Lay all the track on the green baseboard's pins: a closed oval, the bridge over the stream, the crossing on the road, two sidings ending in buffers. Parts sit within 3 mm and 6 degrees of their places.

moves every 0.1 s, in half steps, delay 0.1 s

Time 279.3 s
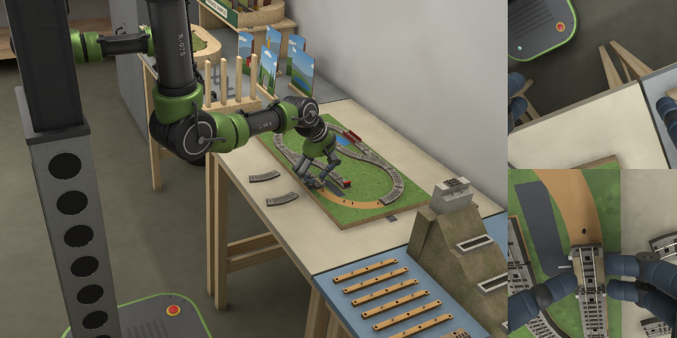C533 R547693534502600501410502457024t500478629i512520631m488520631e467621469 L452671596500600500508500600116t500567645i512434646m488434646e370607549

R488472492500522500500
R479484488502538501500
R471490482500552500500
R464496478500566500500
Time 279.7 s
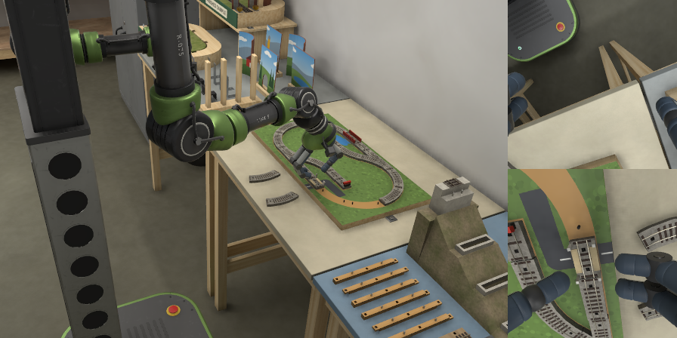C533 R546688534502600500407502464035t500473629i512526631m488525631e466621468 L452671596500600500508500600116t500567645i512434646m488434646e370607549

R460498477500574500500
R458498476500580500500
R457498475500584500500
R457500475500584500500
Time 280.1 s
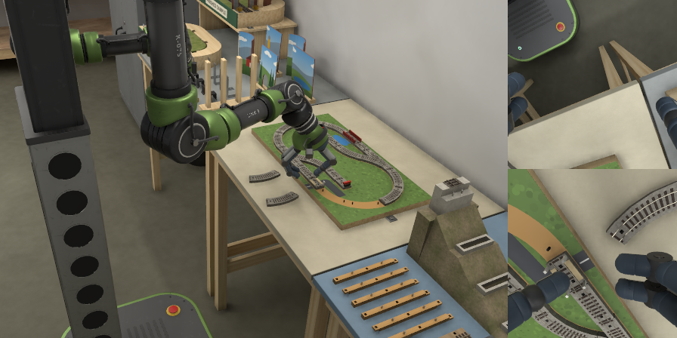C533 R540688530502600500400502503035t500473629i512526631m488526631e464621466 L452671596500600500508500600116t500567645i512434646m488434646e370607549

R457500475500584500500
R457504475499584502500
R458506476499582502500
R462520477499574502500
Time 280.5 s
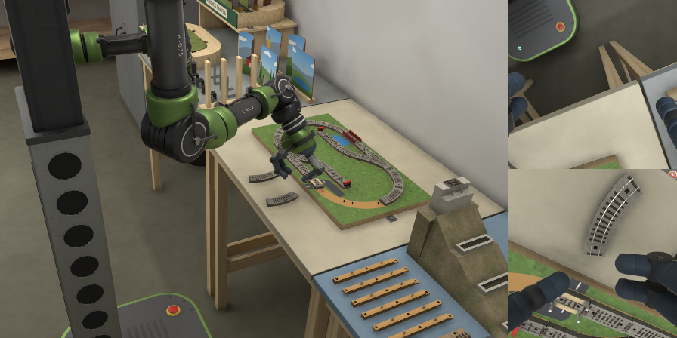C533 R532687526502600500414502551035t500473629i512526631m488526631e464621467 L452671596500600500508500600116t500567645i512434646m488434646e370607549

R467530480498564499500
R475534483498548499500
R481530489500534500500
R490520493499520502500
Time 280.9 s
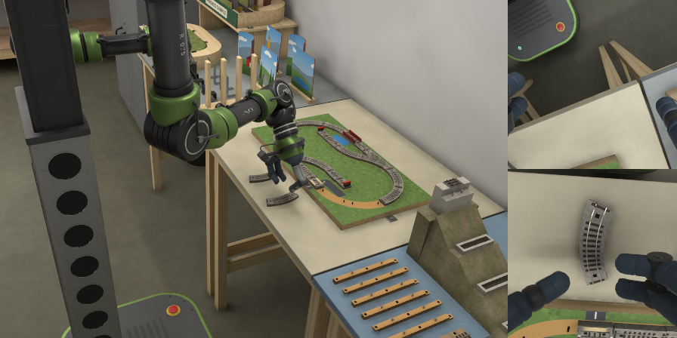C533 R525692522502600498446502584035t500473629i512526631m488526631e465621468 L452671596500600500508500600116t500567645i512434646m488434646e370607549

hold
hold
hold
hold
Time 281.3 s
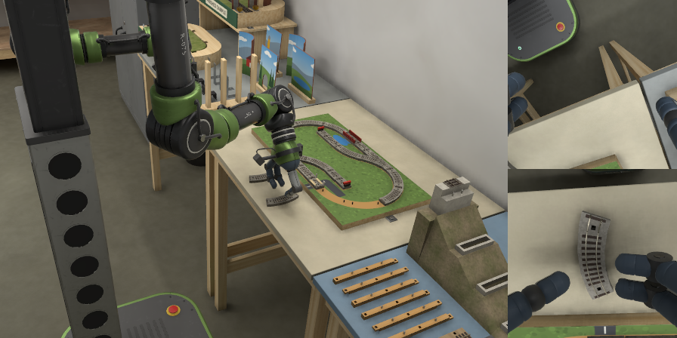C533 R524695521501600498454502589035t500473629i512526631m488526631e466621469 L452671596500600500508500600116t500567645i512434646m488434646e370607549

R498510499
R498522499503498499500
R497530501
R500528500
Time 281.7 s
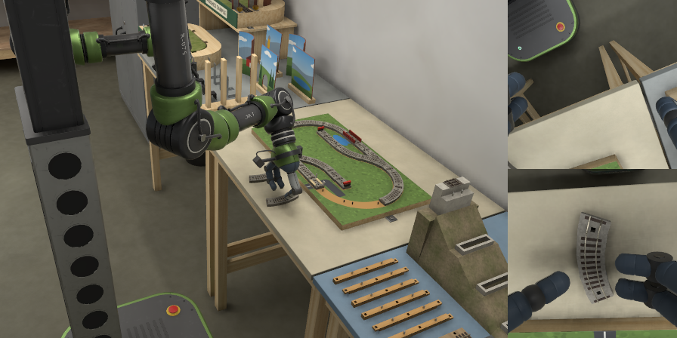C533 R524696521501600498454502589035t500473629i512526631m488526631e466621470 L452671596500600500508500600116t500567645i512434646m488434646e370607549

R500520500500500500500
R500514500
hold
hold
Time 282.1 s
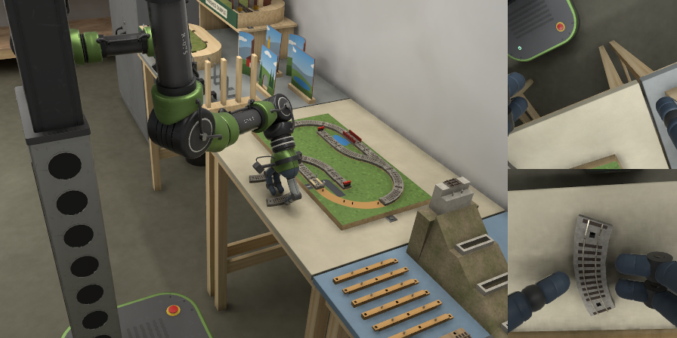C533 R524700521501600498454502589035t500473629i512526631m488526631e467621470 L452671596500600500508500600116t500567645i512434646m488434646e370607549

hold
Rt500504500i500495500m500496500
Rt500505500m500495500
Rt500505500i500495500m500495500
Rt500505500i500495500m500495500
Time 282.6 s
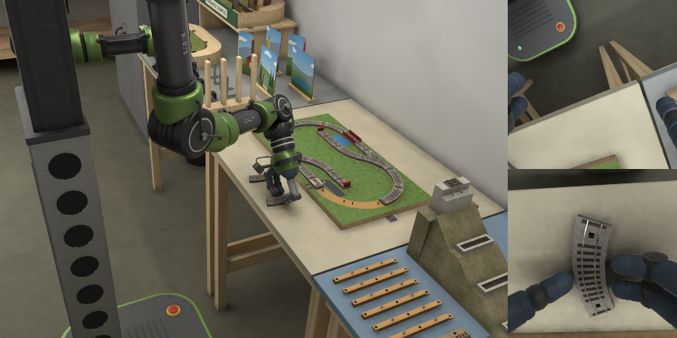C533 R524701521501600498454502589028t500477629i512522631m488522631e467621470 L452671596500600500508500600116t500567645i512434646m488434646e370607549

Rt500505500i500495500m500495500
Rt500505500i500495500m500495500
Rt500505500i500495500m500495500
Rt500505500i500499500m500499500
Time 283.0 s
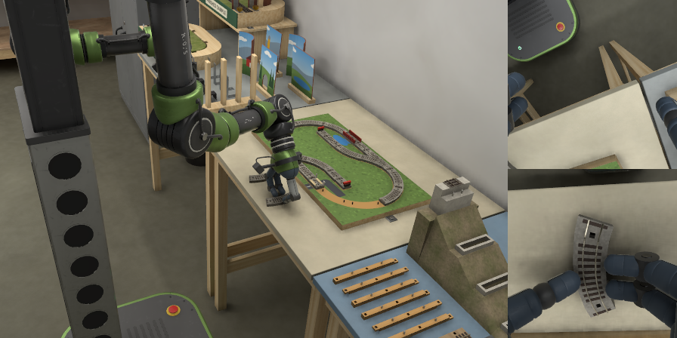C533 R524701521501600498454502589018t500482629i512517631m488517631e467621470 L452671596500600500508500600116t500567645i512434646m488434646e370607549

Rt500501500i500499499m500499499
Rt500503498i500497498m500497498
Rt500505497i500494497m500494497
Rt500507496i500493497m500493497
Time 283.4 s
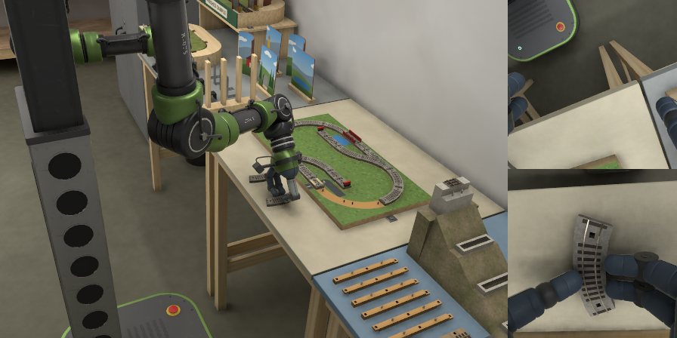C533 R524701521501600498454502589017t500483630i512517631m488517631e467621470 L452671596500600500508500600116t500567645i512434646m488434646e370607549

hold
R499494497
R499486497
R499470497
R503456499
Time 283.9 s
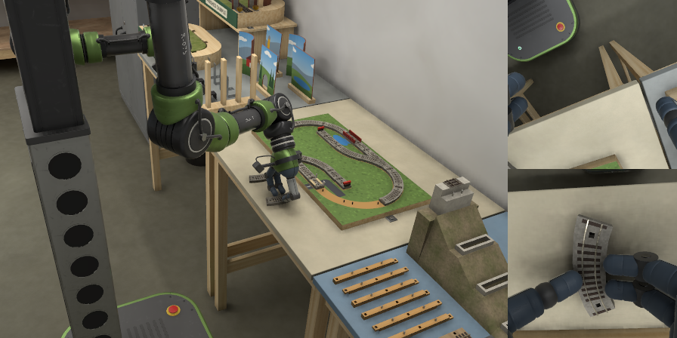C533 R524699521501600498454502589017t500483629i512517631m488517631e467621470 L452671596500600500508500600116t500567645i512434646m488434646e370607549

R517446497500504500500
R537444496500508500500
R567454490500516500500
R595468487500522500500
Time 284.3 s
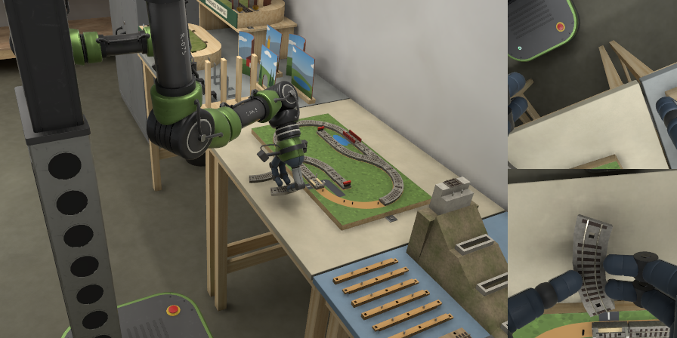C533 R526692521501600499455502589017t500483629i512517631m488517631e467621470 L452671596500600500508500600116t500567645i512434646m488434646e370607549

R619484483500528500500
R637492481500532500500
R647498479500534500500
R647502479498534499500
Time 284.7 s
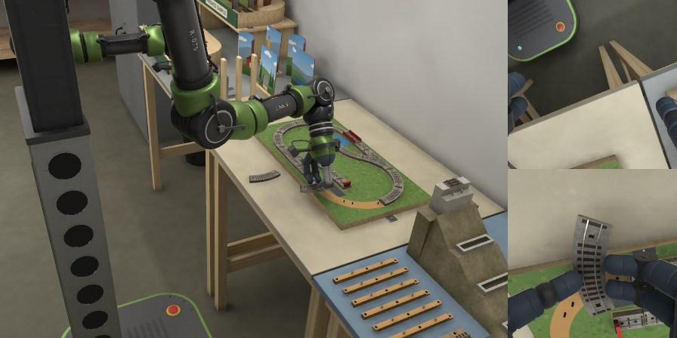C533 R549688518500600499472501596017t500483629i512517631m488517631e477619478 L452671596500600500508500600116t500567645i512434646m488434646e370607549

R633512481498530499500
R614518483499526497500
R584520487501520498500
R558518490501514498500
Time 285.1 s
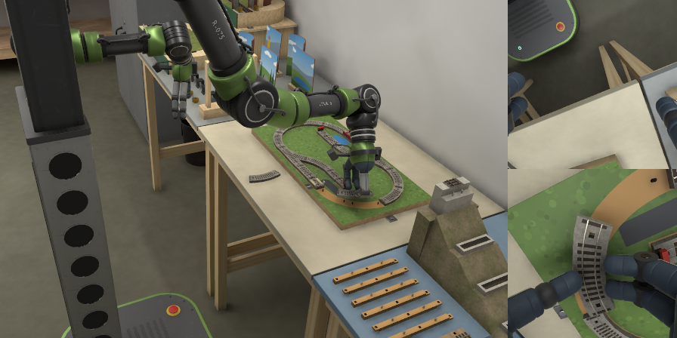C533 R572690515500600498490502599017t500483629i512517631m488517631e498612488 L452671596500600500508500600116t500567645i512434646m488434646e370607549

R529512494
hold
hold
hold
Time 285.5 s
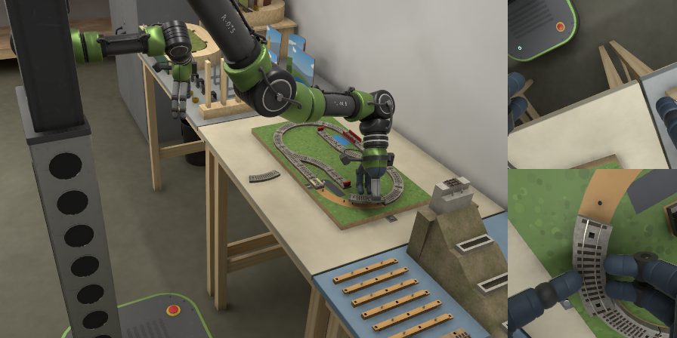C533 R577692514500600499494501600017t500483629i512517631m488517631e506607491 L452671596500600500508500600116t500567645i512434646m488434646e370607549

R498502499498502499500
R500508500
R500512500
R500512500
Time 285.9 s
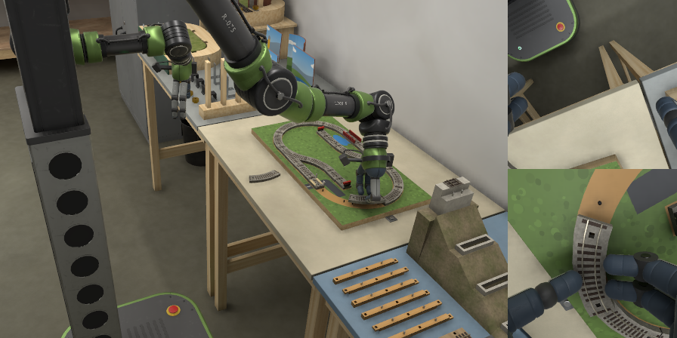C533 R577693514500600498495502600017t500483629i512517631m488517631e507607492 L452671596500600500508500600116t500567645i512434646m488434646e370607549

R498510499
R498508499
R496510498
R496512498
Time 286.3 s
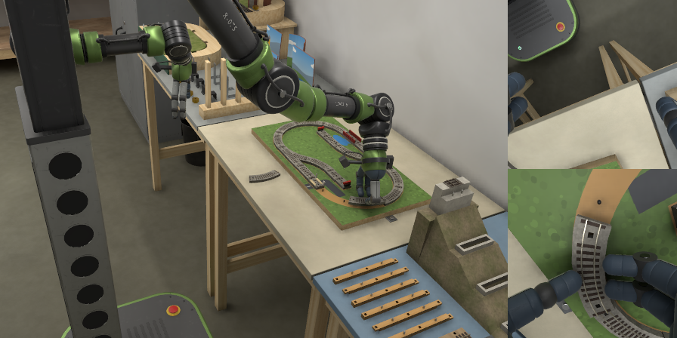C533 R578694514501600498495502600017t500483629i512516631m488517631e508606492 L452671596500600500508500600116t500567645i512434646m488434646e370607549

hold
hold
hold
hold
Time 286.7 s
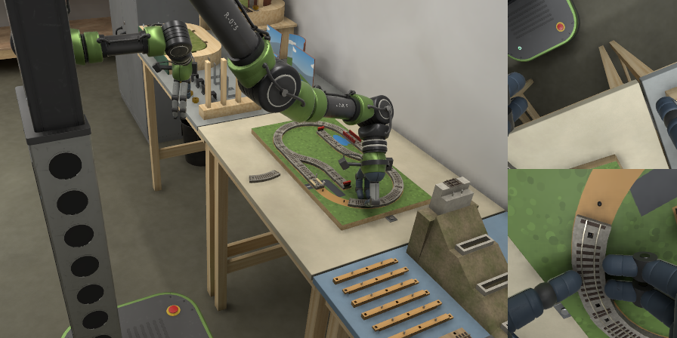C533 R577696514500600498495502600017t500483629i512516631m488517631e509605493 L452671596500600500508500600116t500567645i512434646m488434646e370607549

Rt500506497i500496498m500496498
Rt500502499i500499499m500498499
R500498500t500499500i500501500m500501500
Rt500497500i500502500m500502500
Rt500496500i500504500m500504500
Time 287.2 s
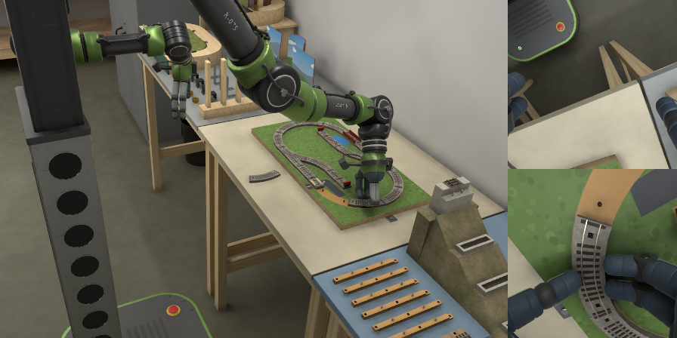C533 R577696514500600498495502600017t500483629i512517631m488517631e509605493 L452671596500600500508500600116t500567645i512434646m488434646e370607549

Rt500492500i500508500m500509500
Rt500493500i500508500
R497498496
hold
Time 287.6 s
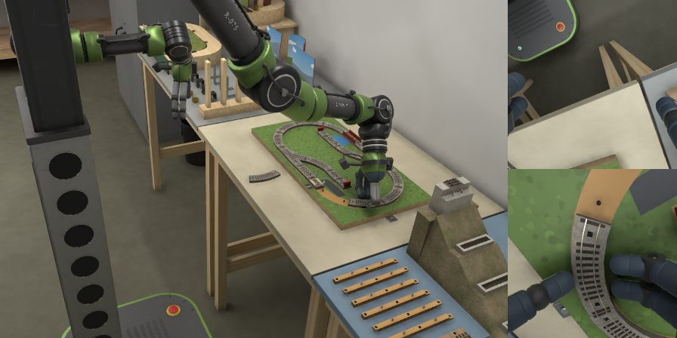C533 R578696514500600498495502600031t500476629i512523631m488524631e509605493 L452671596500600500508500600116t500567645i512434646m488434646e370607549

Rt500499500
R498496499
R498490499
R498482499
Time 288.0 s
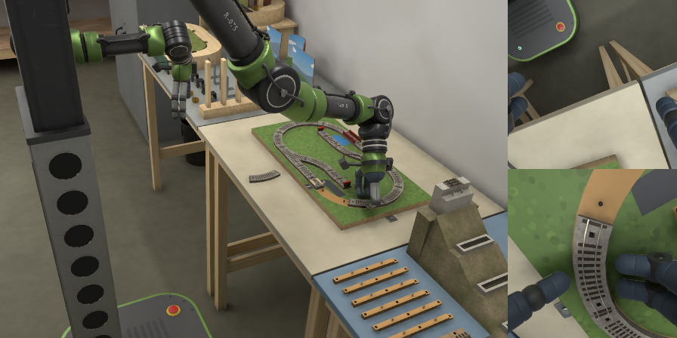C533 R577696514500600498495502600035t500473629i512526631m488526631e508605492 L452671596500600500508500600116t500567645i512434646m488434646e370607549

R498468499
R496458500501502498500
R488458503507510486500
R477464507513522473500
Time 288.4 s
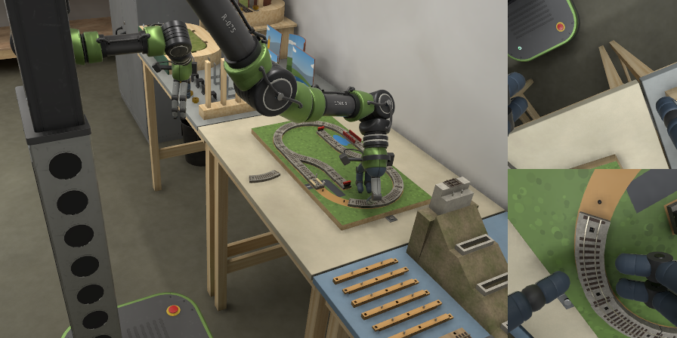C533 R577691514501600498495502600036t500473629i512526631m488526631e506607491 L452671596500600500508500600116t500567645i512434646m488434646e370607549

R461476512519540469500
R448480520525556472500
R439488526529570481500
R430492531533578487500
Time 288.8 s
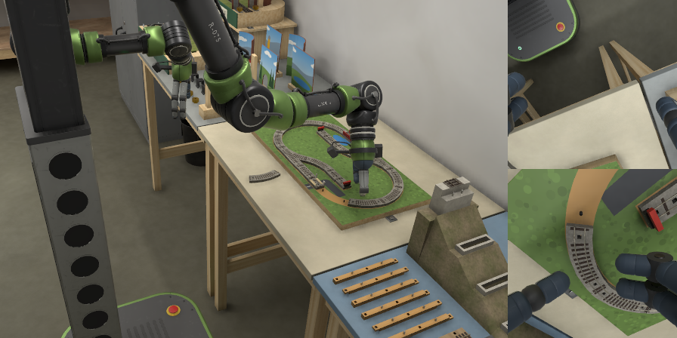C533 R574687516515599504510494599036t500473629i512526631m488526631e494614485 L452671596500600500508500600116t500567645i512434646m488434646e370607549

R426496534536584495500
R425496533538584500500
R425496533539584507500
R425496533539584512500
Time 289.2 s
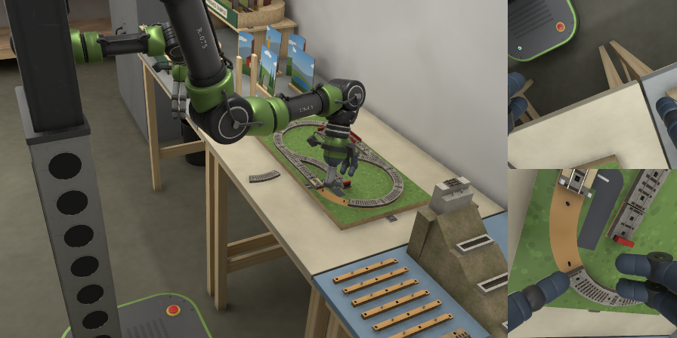C533 R561685522528595514558471577036t500473629i512526631m488526631e484618480 L452671596500600500508500600116t500567645i512434646m488434646e370607549

R426498535535584519500
R426500535531584524500
R427502536526584530500
R427504536521584534500
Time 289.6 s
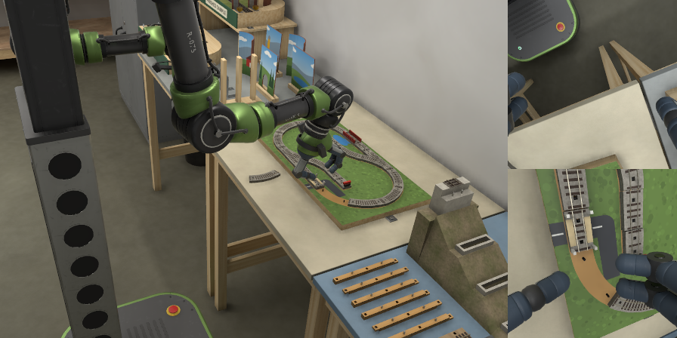C533 R549685528529594519586465538036t500473629i512526631m488526631e476620475 L452671596500600500508500600116t500567645i512434646m488434646e370607549

R429504537519584535500
R429504537512586535500
R430506535505586536500
R429508537498588537500
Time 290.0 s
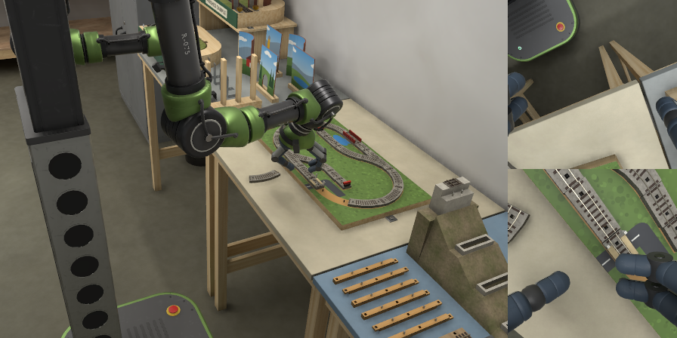C533 R537685534520596518597482487036t500473629i512526631m488526631e472621472 L452671596500600500508500600116t500567645i512434646m488434646e370607549

R427512536487590536500
R429516537482588533500
R435526533485580526500
R443534526493570514500
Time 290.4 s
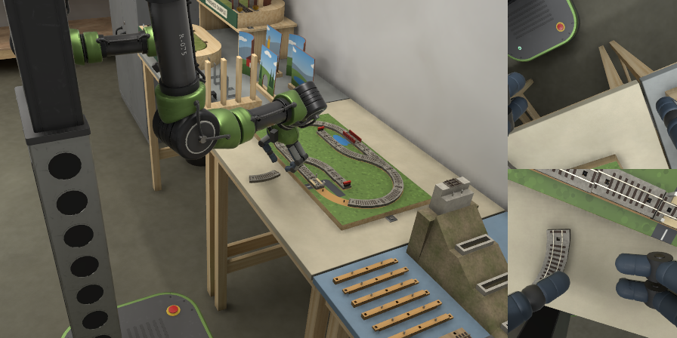C533 R523688542505600505574500433036t500473629i512526631m488526631e469621470 L452671596500600500508500600116t500567645i512434646m488434646e370607549

R456536519499554506500
R468530511502538501500
R481520507503520499500
hold
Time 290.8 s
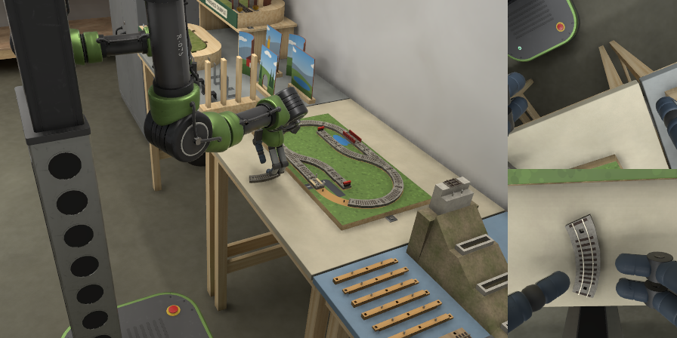C533 R515693546499600501548502412036t500473629i512526631m488526631e465621467 L452671596500600500508500600116t500567645i512434646m488434646e370607549

hold
R501500498500500500500
hold
R499500497
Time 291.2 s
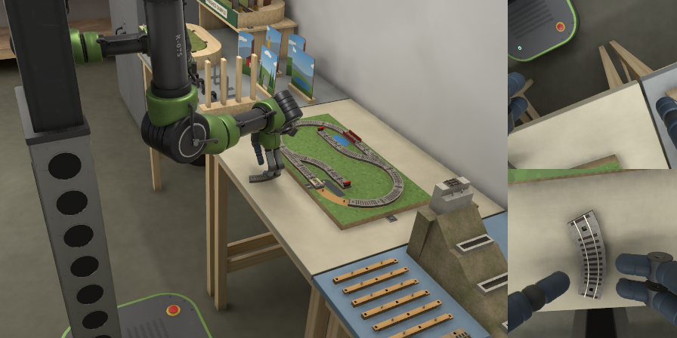C533 R513695546500600502543502410036t500473629i512526631m488526631e464621467 L452671596500600500508500600116t500567645i512434646m488434646e370607549

R499510497
R499520497
R501528498
R500526500
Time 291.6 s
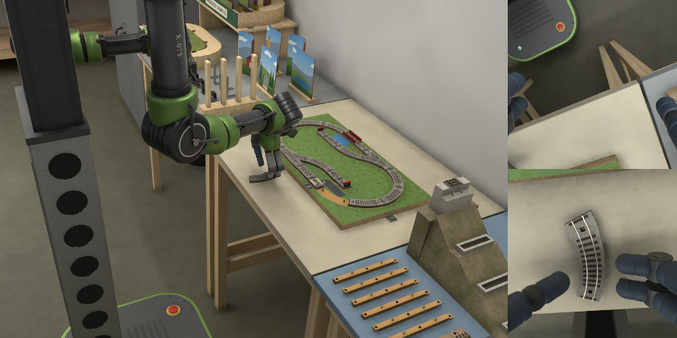C533 R513696546499600502543502410036t500473629i512526631m488526631e464621467 L452671596500600500508500600116t500567645i512434646m488434646e370607549

R500522500
R500514500
hold
hold
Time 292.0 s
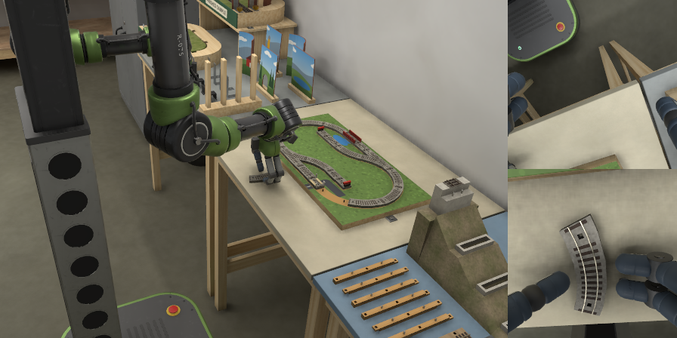C533 R513700546499600502543502410036t500473629i512526631m488526631e465621468 L452671596500600500508500600116t500567645i512434646m488434646e370607549

hold
Rt500504500i500495500m500495500
Rt500505500
Rt500505500i500495500m500494500
Rt500505500i500495500m500494500
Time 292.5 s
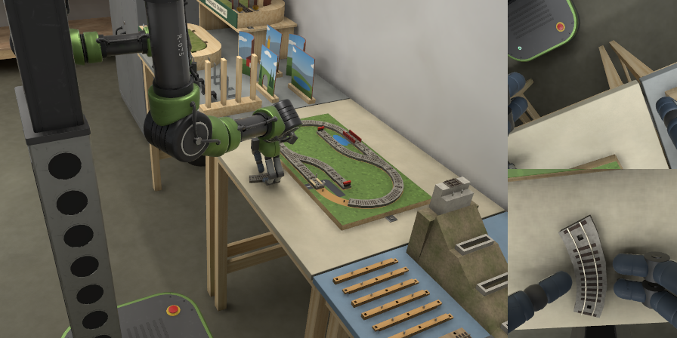C533 R513701546500600502543502410030t500476629i512523631m488523631e465621468 L452671596500600500508500600116t500567645i512434646m488434646e370607549

Rt500505500i500495500m500494500
Rt500505500i500495500m500494500
Rt500505500i500495500m500494500
Rt500505500i500495500m500499500
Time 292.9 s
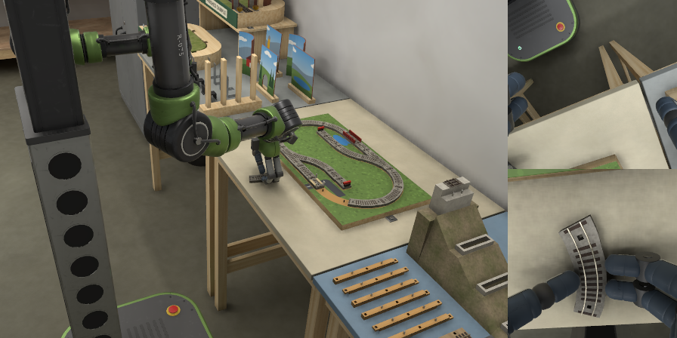C533 R513701546499600502543502410019t500481629i512518631m488517631e465621468 L452671596500600500508500600116t500567645i512434646m488434646e370607549

Rt500501500i500497500m500500499
Rt500503498i500498498m500497498
Rt500505497i500495497m500494497
Rt500507495i500494496m500493497
Rt500507496
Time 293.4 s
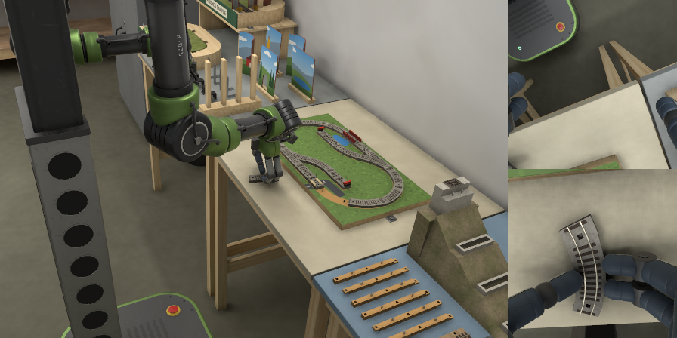C533 R513701546499600502543502410016t500483629i512516631m488516631e465621468 L452671596500600500508500600116t500567645i512434646m488434646e370607549

R498494499
R498486499
R498470499
R502458496500502500500
R513448491500512500500
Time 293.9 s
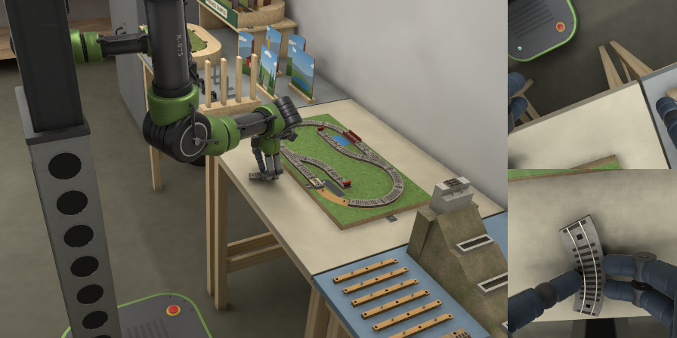C533 R513698546499600502543502410016t500483629i512516631m488516631e465621467 L452671596500600500508500600116t500567645i512434646m488434646e370607549

R531444482500524500500
R556452467500544500500
R575466454500560500500
R596482442500576500500
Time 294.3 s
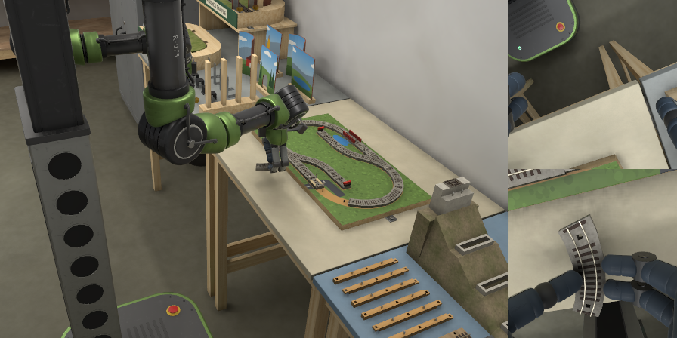C533 R519689542500600502527502404016t500483629i512516631m488516631e463621465 L452671596500600500508500600116t500567645i512434646m488434646e370607549

R610492433500586500500
R618498428498592499500
R618502428498592499500
R608506436499584497500
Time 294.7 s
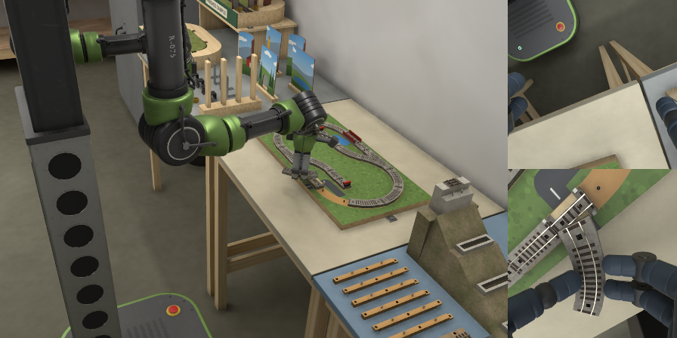C533 R536687533500600502483502402015t500483629i512516631m488516631e463621465 L452671596500600500508500600116t500567645i512434646m488434646e370607549

R593508445499574497500
R569510458499556497500
R550508469499540497500
R528506482499522497500
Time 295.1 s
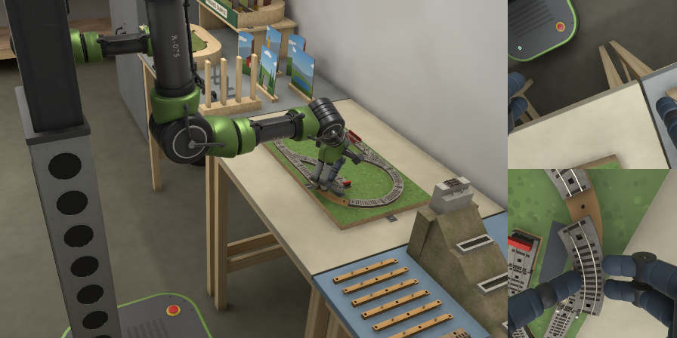C533 R554689522501600502438502421015t500483629i512516631m488516631e466621467 L452671596500600500508500600116t500567645i512434646m488434646e370607549

hold
hold
hold
R498508499
